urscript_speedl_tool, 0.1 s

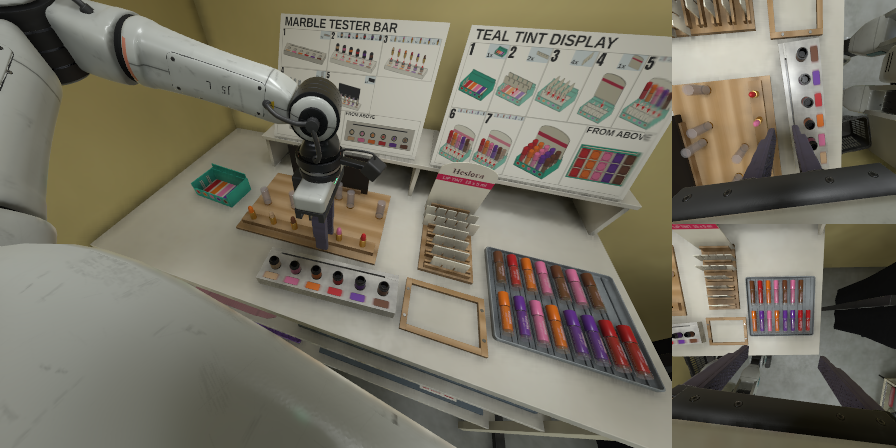R 438 204 86, 0 100 0, 88 0 -47, 128. L -23 387 298, 1 100 0, -26 0 -97, 30. Base. Head 28 49. Camera 1335, 0 76 65, 100 0 0

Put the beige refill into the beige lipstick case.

speedl(in_tool([0.000, 0.000, 0.000, 0.00, 0.00, 0.00]), a=5) # right
rq_move(0) # right
speedl(in_tool([-0.206, -0.080, -0.012, 0.00, 0.00, 0.00]), a=5) # left
rq_move(194) # left
set_base([0.000, 0.000, 0.00])
set_head([0.00, 0.00])
